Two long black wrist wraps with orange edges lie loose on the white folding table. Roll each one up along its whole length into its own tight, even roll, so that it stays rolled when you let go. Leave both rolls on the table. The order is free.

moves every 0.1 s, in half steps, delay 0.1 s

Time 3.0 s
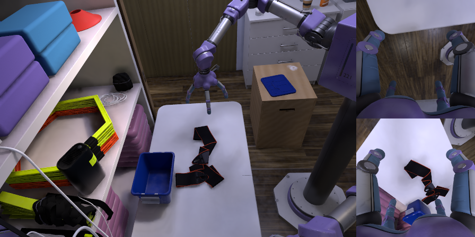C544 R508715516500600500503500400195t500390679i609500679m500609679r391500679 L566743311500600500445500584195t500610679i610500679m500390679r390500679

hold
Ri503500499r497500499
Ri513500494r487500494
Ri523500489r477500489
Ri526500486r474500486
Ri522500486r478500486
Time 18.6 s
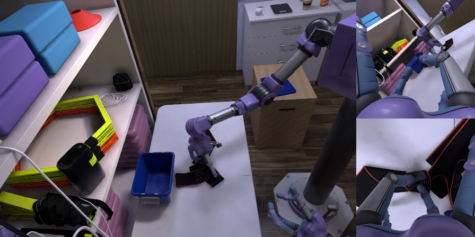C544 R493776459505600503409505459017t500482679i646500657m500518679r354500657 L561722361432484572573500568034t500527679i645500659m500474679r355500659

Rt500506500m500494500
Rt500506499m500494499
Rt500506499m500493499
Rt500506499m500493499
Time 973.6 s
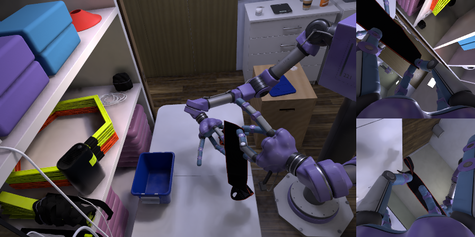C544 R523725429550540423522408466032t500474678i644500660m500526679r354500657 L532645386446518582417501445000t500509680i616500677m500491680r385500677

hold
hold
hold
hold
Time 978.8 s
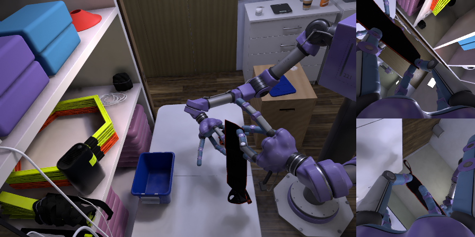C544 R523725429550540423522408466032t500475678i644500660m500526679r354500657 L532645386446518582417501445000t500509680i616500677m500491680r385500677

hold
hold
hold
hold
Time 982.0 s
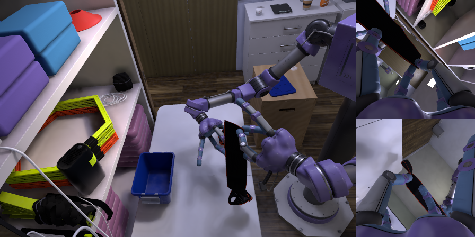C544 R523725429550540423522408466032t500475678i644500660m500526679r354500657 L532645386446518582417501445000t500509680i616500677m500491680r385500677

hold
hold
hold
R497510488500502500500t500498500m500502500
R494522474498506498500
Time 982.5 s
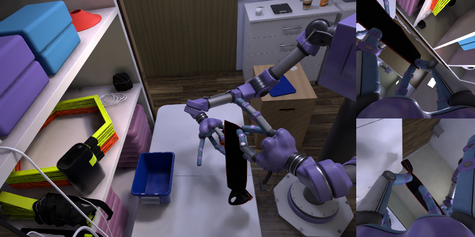C544 R523725429550540423522408466032t500475678i644500660m500526679r354500657 L532645386446518582417501445000t500509680i616500677m500491680r385500677

R491536461496510498500
R488544451496514498500
R488550445496514498500
R488552445496516498500
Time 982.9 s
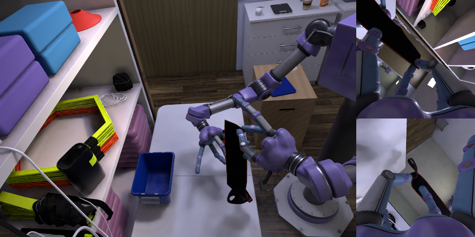C544 R521733420545537419518407467036t500473678i644500660m500528679r354500657 L532645386446518582417501445000t500509680i616500677m500491680r385500677

R488550445496516498500
R488550445496516498500
R486550445496516498500
R488548447496516498500
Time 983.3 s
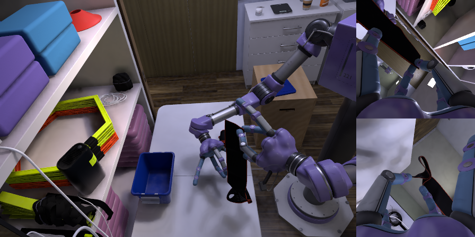C544 R518744408537533413513406469036t500473678i644500660m500528679r354500657 L532645386446518582417501445000t500509680i616500677m500491680r385500677

R489538457496514500500
R492528469498510500500 L500500500500502502500
R495516484500506500500
L500500500500500500500
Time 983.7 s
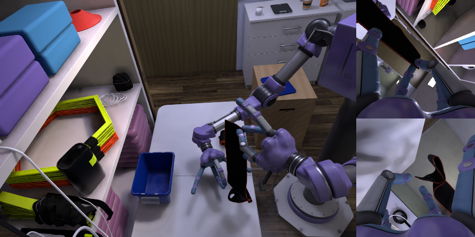C544 R516751400531531410509405471036t500473678i644500660m500528679r354500657 L532645386446517583416500445000t500509680i616500677m500491680r385500677

hold
R500500500
hold
hold
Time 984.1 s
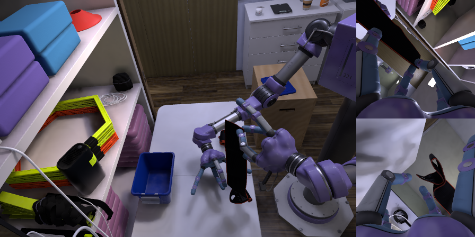C544 R515751399530531410509405471036t500473678i644500660m500528679r354500657 L532645386446517582416500445000t500509680i616500677m500491680r385500677

hold
hold
hold
hold
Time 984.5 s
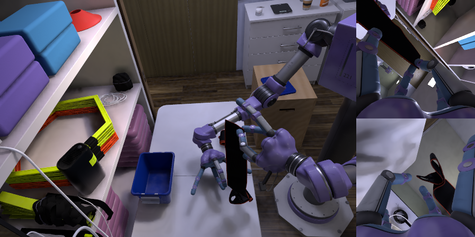C544 R515751399530531410509405471036t500473678i644500660m500528679r354500657 L532645386446517582416500445000t500509680i616500677m500491680r385500677

hold
hold
hold
hold
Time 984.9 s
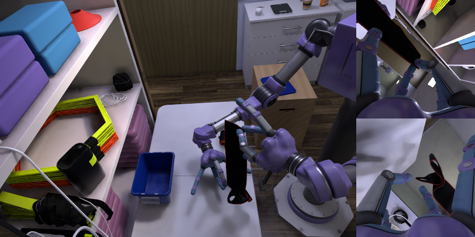C544 R515751399530531410509405471036t500473678i644500660m500528679r354500657 L532645386446517582416500445000t500509680i616500677m500491680r385500677

hold
hold
hold
hold
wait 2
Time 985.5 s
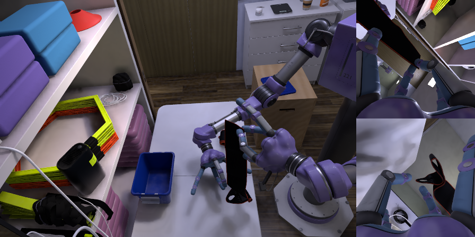C544 R515751399530531410509405471036t500473678i644500660m500528679r354500657 L532645386446517582416500445000t500509680i616500677m500491680r385500677

R504492498502506476500
R510482495504510452500
R514476495505514435500
R516474495505516431500
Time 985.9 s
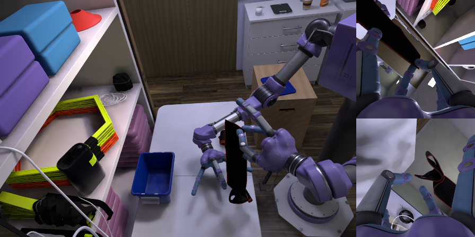C544 R516749399531527409492405469036t500473678i644500660m500528679r354500657 L532645386446517582416500445000t500509680i616500677m500491680r385500677

R516476495505516433500
R515478491504512444500
R514490477501506466500
R515500461499502488500i502500498
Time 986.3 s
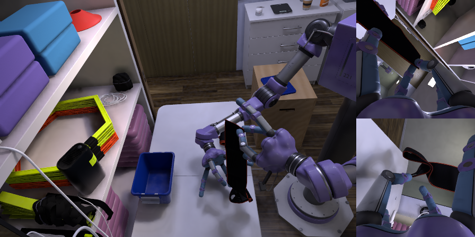C544 R519744397531516406446421469036t500473678i644500660m500528679r354500657 L532645386446517582416500445000t500509680i616500677m500491680r385500677

R516504451t500503499i501500499m500495498r502500502
R516508453t500504500i503500498m500496500r499500500
R513506461
R510504469t500503501m500497501
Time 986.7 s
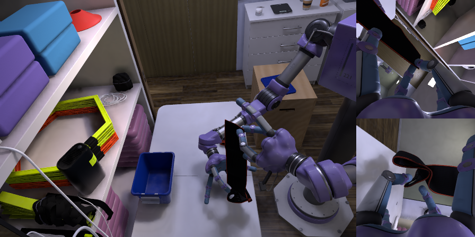C544 R523745388531514406442424470031t500475678i643500660m500525678r355500658 L532645386446517582416500445000t500509680i616500677m500491680r385500677

R506502479t500504500m500496500
R503502488t500504500m500495500
R502502496t500505500m500495500
Rt500504500m500495500
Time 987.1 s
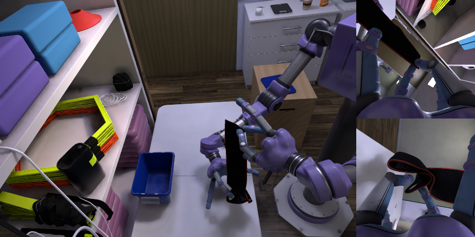C544 R524745383531514406442424470022t500479679i646500658m500521679r354500657 L532645386446517582416500445000t500509680i616500677m500491680r385500677

Rt500504500m500495500
Rt500505500m500495500
Rm500495500
Rt500505500m500494500
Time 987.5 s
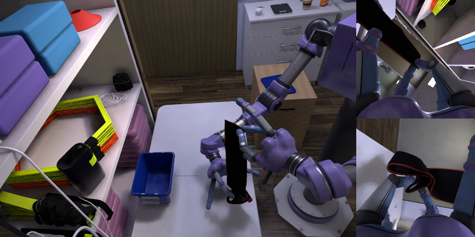C544 R524745383531514406442424470013t500484679i646500657m500516679r354500657 L532645386446517582416500445000t500509680i616500677m500491680r385500677

Rt500505500m500494500
Rt500505500m500494499
Rt500505500m500493501
Rt500505500m500493501
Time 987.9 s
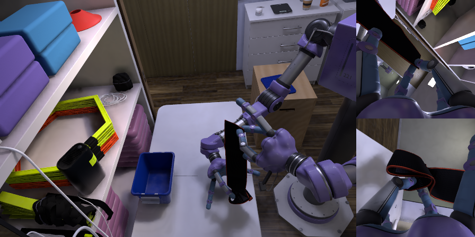C544 R524745383531514406442424470000t500490679i646500657m500510680r354500657 L532645386446517582416500445000t500509680i616500677m500491680r385500677

Rt500507500m500491499
Rt500508499m500492497
Rt500508495i497500502m500486493r503500502
Rt500511492i493500506m500480490r507500506
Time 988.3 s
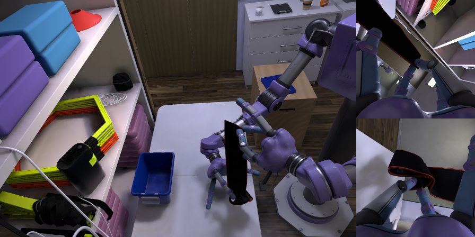C544 R524745383531514406442424470000t500492682i646500657m500510684r354500657 L532645386446517582416500445000t500509680i616500677m500491680r385500677

Rt500512492i492500506m500477489r507500506
Ri492500506r508500506
Ri492500506r508500506
Rt500512493i492500505r508500506
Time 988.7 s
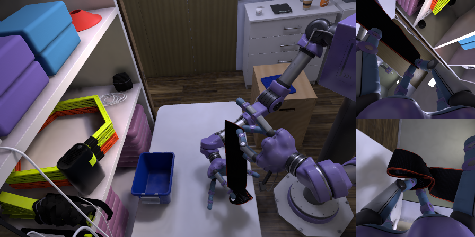C544 R524745383531514406442424470000t500492681i638500664m501508683r361500663 L532645386446517582416500445000t500509680i616500677m500491680r385500677

Ri492500505r508500505
Ri492500505r508500505
Ri492500504r508500505
Ri493500504r508500505
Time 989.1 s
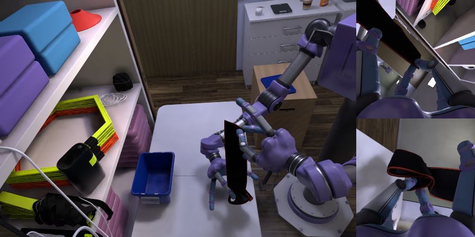C544 R524745383531514406442424470000t500492681i628500670m501508683r371500670 L532645386446517582416500445000t500509680i616500677m500491680r385500677

Ri493500504r509500505
Rr506500503
Ri495500503
Ri495500503r503500501
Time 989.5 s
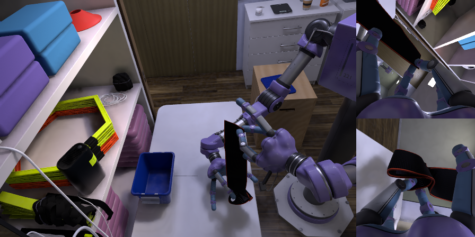C544 R524745383531514406442424470000t500492681i620500675m501508683r381500676 L532645386446517582416500445000t500509680i616500677m500491680r385500677

Ri496500502
Rr503500501
hold
hold
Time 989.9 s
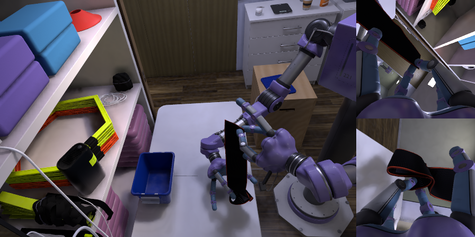C544 R524745383531514406442424470000t500492681i616500677m501508683r384500677 L532645386446517582416500445000t500509680i616500677m500491680r385500677

hold
hold
hold
hold
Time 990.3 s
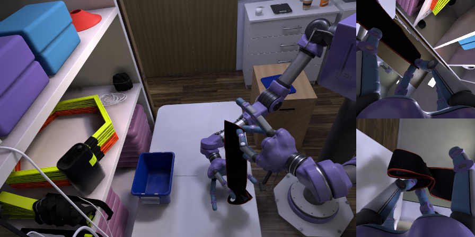C544 R524745383531514406442424470000t500492681i615500677m501508683r385500677 L532645386446517582416500445000t500509680i616500677m500491680r385500677

hold
hold
hold
hold
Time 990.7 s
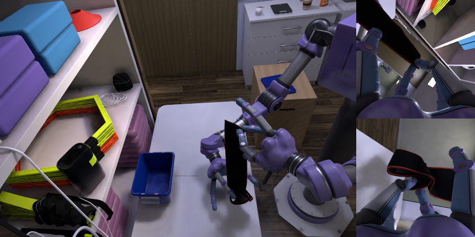C544 R524745383531514406442424470000t500492681i615500677m501508683r385500677 L532645386446517582416500445000t500509680i616500677m500491680r385500677

hold
hold
hold
Rt500516491i501500500m499475486r499500500 L500496500t500487492i501500499m500519488r499500499
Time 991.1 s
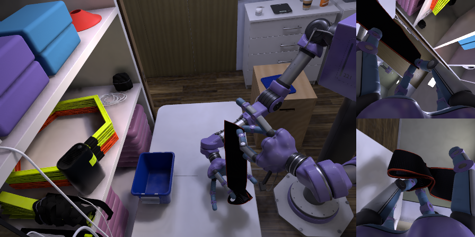C544 R524745383531514406442424470000t500492681i615500677m501508683r385500677 L532645386446517582416500445000t500509680i616500677m500491680r385500677

R502502502t500516490m499474485 L500492500t500485491m500521487r499500500
R502504502 L500490500
R502506502t500517490i499500500m499474485r501500500 L502488500i499500500
R502506502 L500488500r501500500
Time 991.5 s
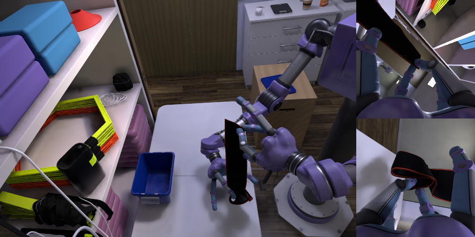C544 R525746383531514406442424470000t500492681i616500677m502507682r384500677 L532643386446517582416500445000t500509680i616500676m500491680r384500677

R504504502 L500488500
R504504502 L500488500
R502504502 L500488500
R502504502 L500488500
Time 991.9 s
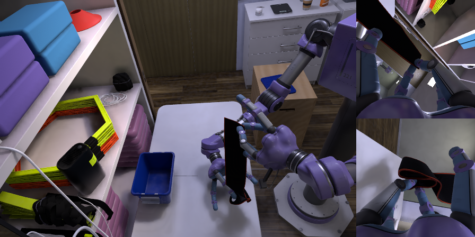C544 R525747384531514406442424470000t500492681i615500677m501507682r385500677 L532641386446517582416500445000t500509680i615500677m500491680r385500677

R502506504 L500488500
R504506502 L500488500
R504504502 L500488500
R502504502 L500490500
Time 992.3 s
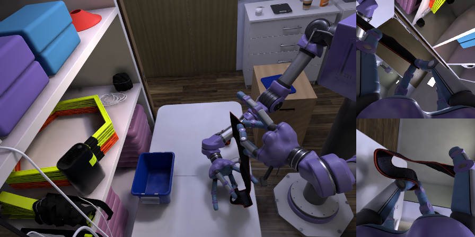C544 R526748384531514406442424470000t500492681i615500677m501507682r385500677 L532638386446517582416500445000t500509680i615500677m500491680r385500677

R502504502 L500488500
R502506502 L500488500
R504504502 L500488500
R504504502 L500488500
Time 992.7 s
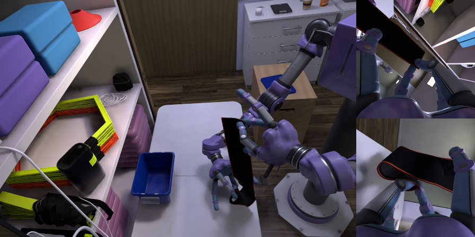C544 R526749385531514406442424470000t500492681i615500677m501507682r385500677 L532636386446517582416500445000t500509680i615500677m500491680r385500677

R502504502 L500488500
R502506502 L500488500
R504506504 L500490500
R504506504 L500488500
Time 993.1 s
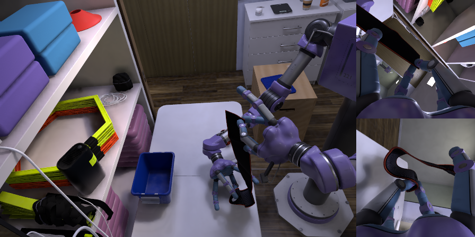C544 R527749385531514406442424470000t500492681i615500677m501507682r385500677 L532634386446517582416500445000t500509680i615500677m500491680r385500677

R502504502 L500488500
R502504502 L500488500
R502504502 L500488500
R502504502 L500492500
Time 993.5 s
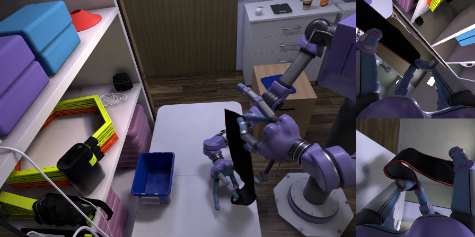C544 R528751385531514406442424470000t500492681i615500677m501507682r385500677 L532631386446517582416500445000t500509680i615500677m500491680r385500677

hold
L500500500
hold
hold
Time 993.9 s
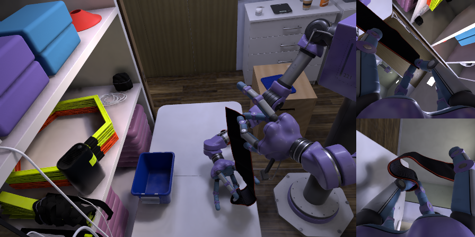C544 R528751386531514406442424470000t500492681i615500677m501507682r385500677 L532630386446517582416500445000t500509680i615500677m500491680r385500677

hold
hold
hold
hold
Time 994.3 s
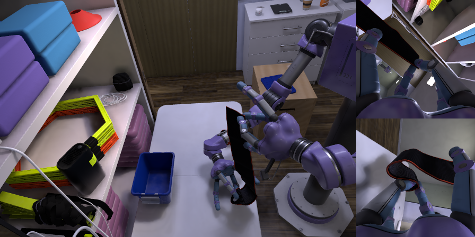C544 R528751386531514406442424470000t500492681i615500677m501507682r385500677 L532630386446517582416500445000t500509680i615500677m500491680r385500677

hold
hold
hold
hold
